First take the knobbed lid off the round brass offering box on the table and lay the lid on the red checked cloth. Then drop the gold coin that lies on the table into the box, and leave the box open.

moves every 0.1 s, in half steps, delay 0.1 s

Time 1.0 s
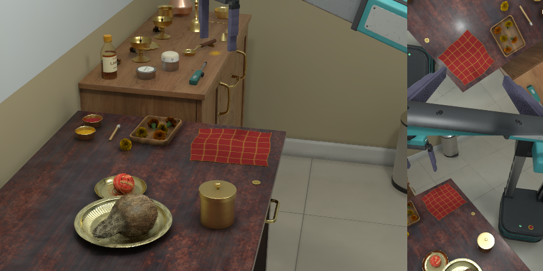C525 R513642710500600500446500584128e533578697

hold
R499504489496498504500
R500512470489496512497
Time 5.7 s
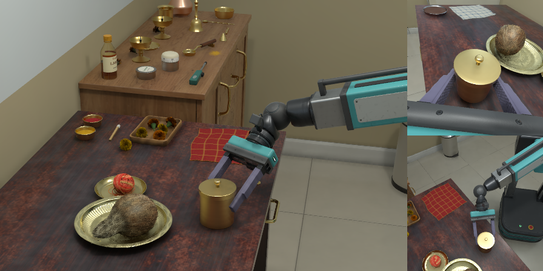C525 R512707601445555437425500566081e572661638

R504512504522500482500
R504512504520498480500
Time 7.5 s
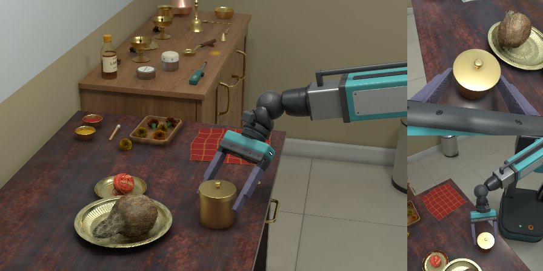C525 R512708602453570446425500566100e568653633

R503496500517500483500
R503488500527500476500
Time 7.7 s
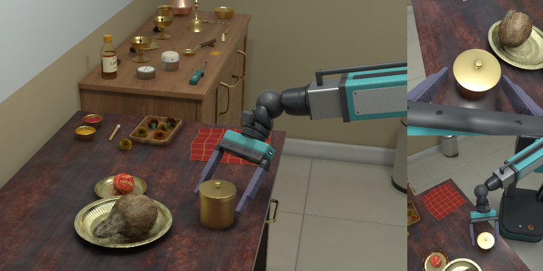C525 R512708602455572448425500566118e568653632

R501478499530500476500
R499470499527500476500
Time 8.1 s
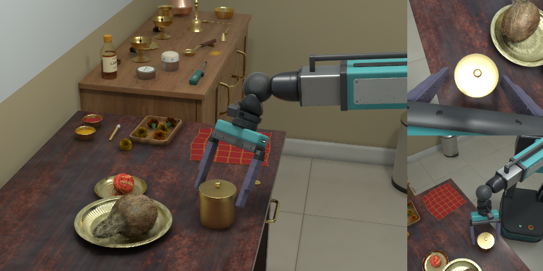C525 R512702602469588464425500566118e560640623

R498460496526498477500
R497460497527500476500
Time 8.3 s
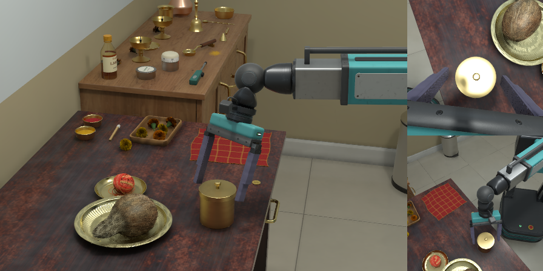C525 R512698602476593473425500566118e555633618

R499462499527500476500
R500464500526500477500
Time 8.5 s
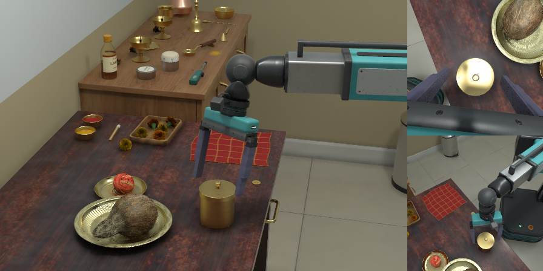C525 R512694601485597482425500566118e549627613

R501470501526500477500
R501476501523500480500
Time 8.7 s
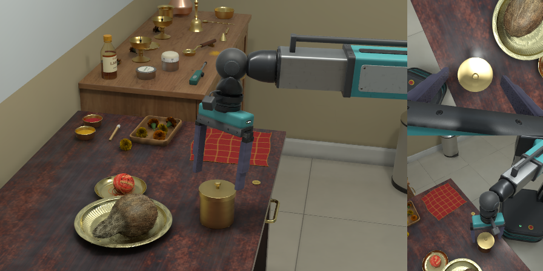C525 R512690602492599491425500566118e543622608

R500488500513500488500
hold
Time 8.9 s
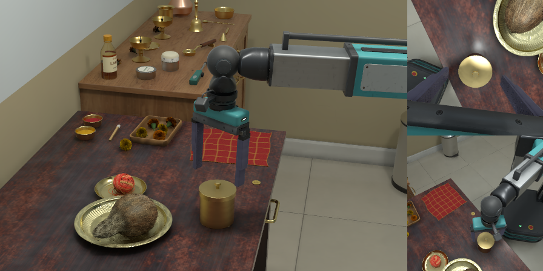C525 R512688601499600499425500566118e538620603

hold
R500518503500500500460
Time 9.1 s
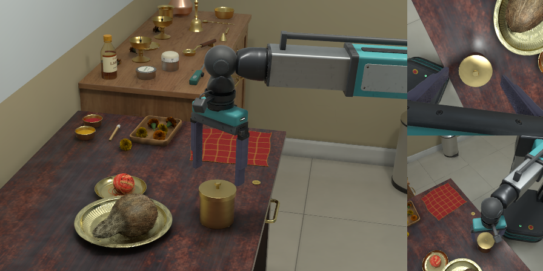C525 R512688602500600500425500566118e537619601

R500534503500500500460
R499538501500500500460
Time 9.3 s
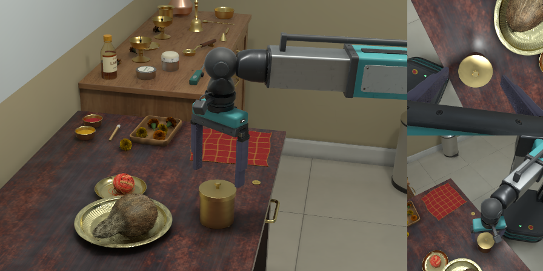C525 R512690602500600500425500566118e537620601

R500532500
R500518500
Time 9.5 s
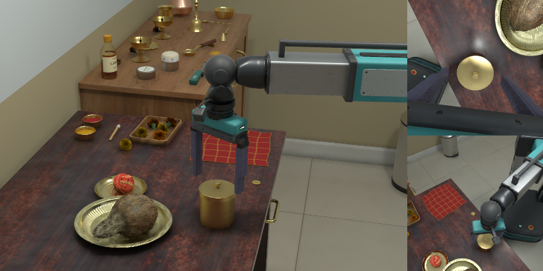C525 R512694602500600500425500566118e537624602

hold
hold
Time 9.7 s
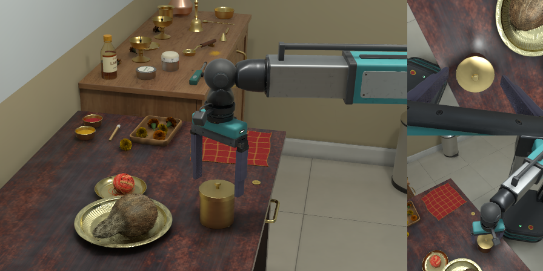C525 R512696602500600500425500566118e537626602

hold
R500500500500500500460
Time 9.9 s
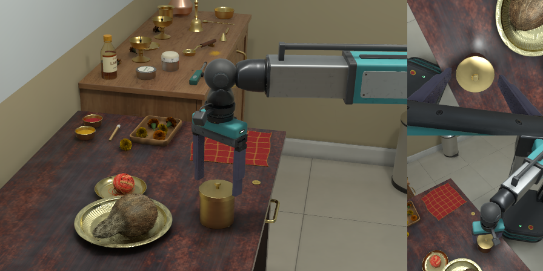C525 R512696602500600500425500566095e537626602

R500500500500500500460
R500500500500500500460
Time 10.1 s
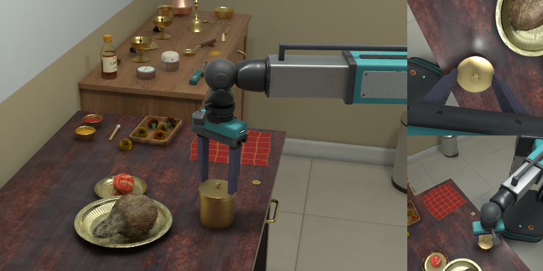C525 R512696602500600500425500566078e537626602

R499500499500500500460
R499500499500500500460
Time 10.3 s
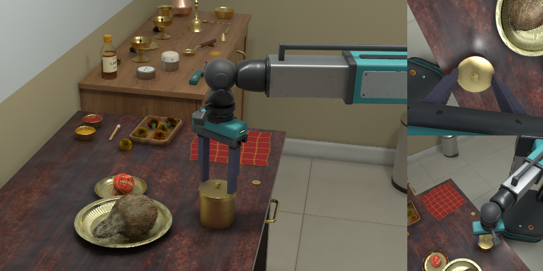C525 R512696602500600500425500566063e537626602

R500500500500500500460
R500500500500500500462
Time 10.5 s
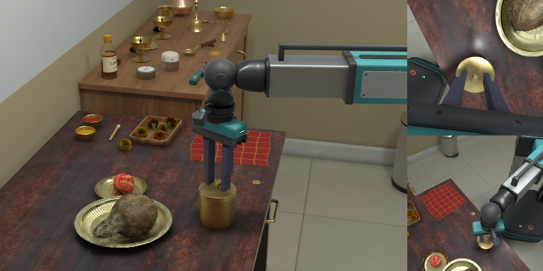C525 R512696602500600500425500566038e537626602

hold
R500500500
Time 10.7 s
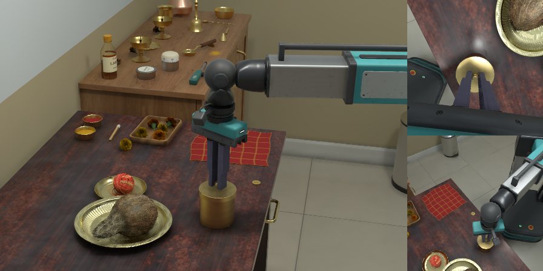C525 R512696602500600500425500566015e537626602

hold
R500494500
R500484500
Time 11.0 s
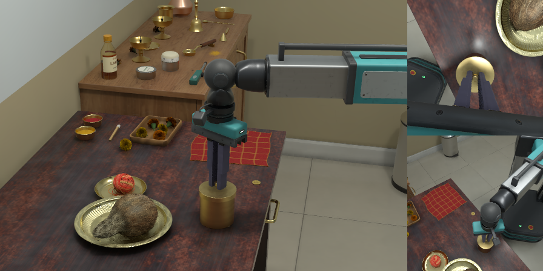C525 R512696602500600500425500566014e537626602

R500472500
R500468500
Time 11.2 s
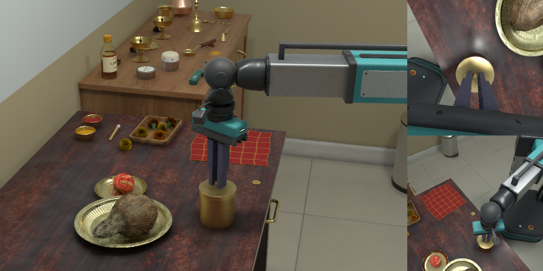C525 R512694602500600500425500566014e537624602

R500476500
hold
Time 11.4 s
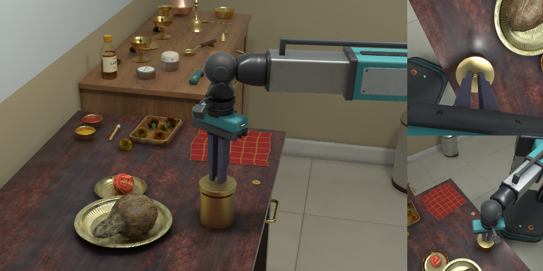C525 R512691602500600500425500566014e537622602

hold
hold
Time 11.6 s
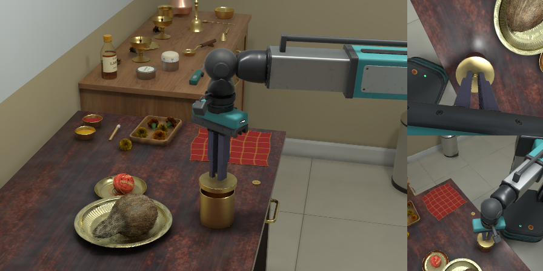C525 R512690602500600500425500566014e537621602

R502488513
R505480531
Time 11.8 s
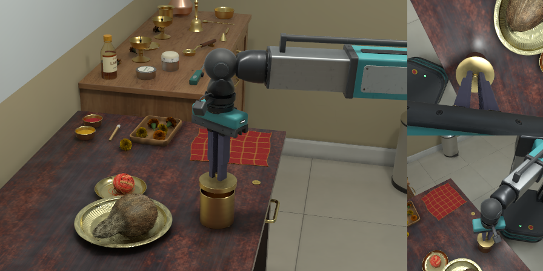C525 R512690602500600500425500566014e537621602

R508484560
R510496584
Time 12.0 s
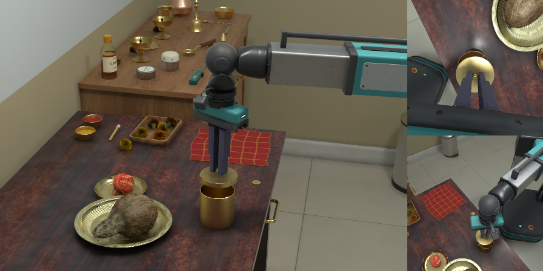C525 R513687606500600500425500566014e537619604

R511506601
R513514608
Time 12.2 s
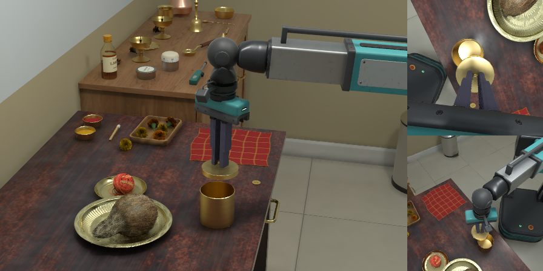C525 R514687616500600499425500566014e538618612

R513518611
R513520611
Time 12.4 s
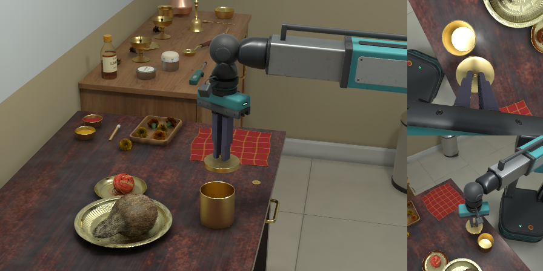C525 R515689627500600499425501566014e539620621

R512520610
R513520608
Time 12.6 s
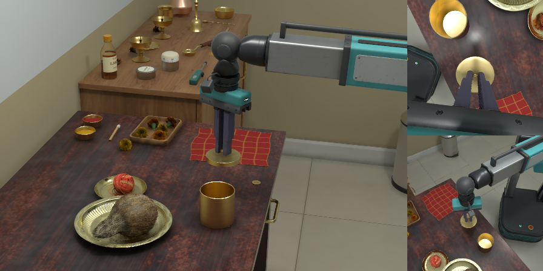C525 R517692642500600499425500566014e541622636

R513520608
R515518610
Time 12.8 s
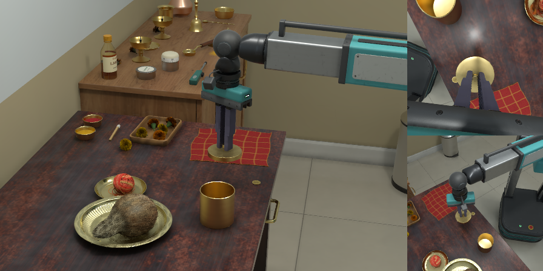C525 R518693651500600499425501566014e541623641

R515518610
R513520608
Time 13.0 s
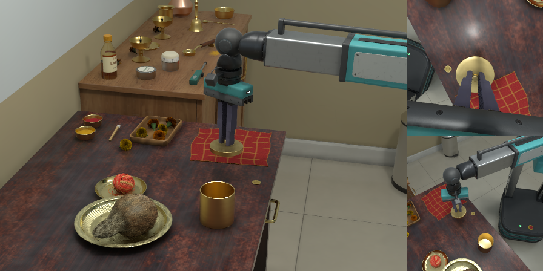C525 R519695662500600499425500566014e542625651

R513520608
R513520608
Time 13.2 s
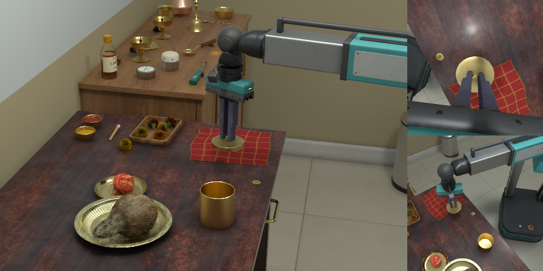C525 R521698674500600499425500566014e543627661

R513522608
R512528607
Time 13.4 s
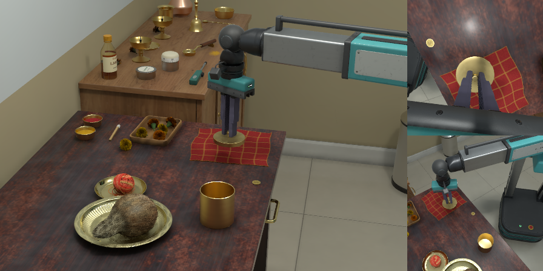C525 R522700685500600499425500566014e544629671

R511540599
R510550584
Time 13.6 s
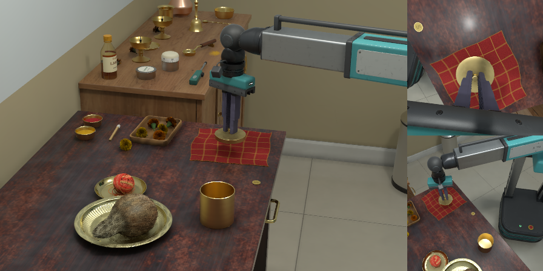C525 R523703696500600499425500566014e544631681

R507552555
R504546528
